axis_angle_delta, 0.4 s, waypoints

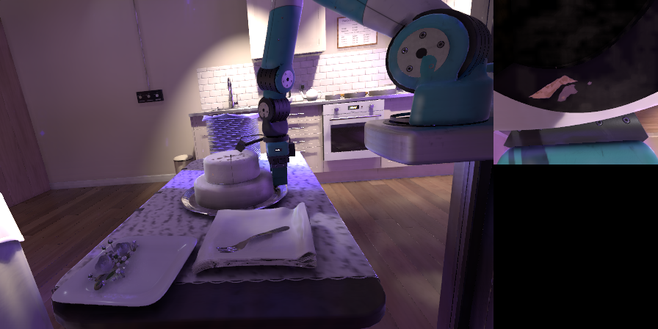R 470 -361 44, 0 0 -100, 7 -100 0, 60. Camera 492 341 266, 9 -96 -25, -99 -7 -9

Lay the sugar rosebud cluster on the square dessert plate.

position: -0.3 -0.1 1.8; gripper: 5.7
